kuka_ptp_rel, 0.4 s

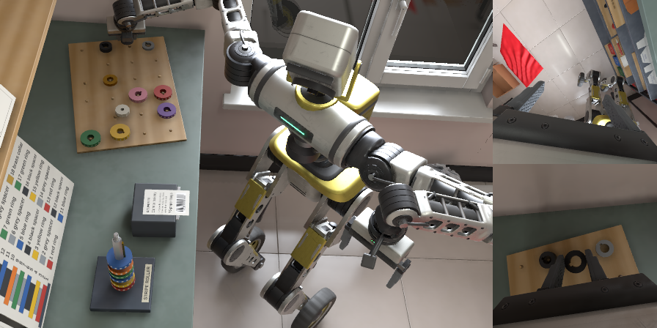R joints 90 130 -101 97 -122 81 98, 37 -721 67, -30 -42 -86, -82 58 0, 38. L joints 12 105 23 126 124 -108 43, 260 338 285, 0 0 -100, 0 -100 0, 110. Torso joints 354. Base. Camera 917 488 1323, -50 -37 -78, -69 72 9

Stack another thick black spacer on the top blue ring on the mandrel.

R: PTP_REL {A1 -1.72, A2 -0.19, A3 7.91, A4 15.18, A5 0.95, A6 5.42, A7 -2.92}
R: GRIP(28.3)
L: PTP_REL {A1 0.03, A2 -0.06, A3 -0.03, A4 0.06, A5 -0.04, A6 -0.01, A7 0.04}
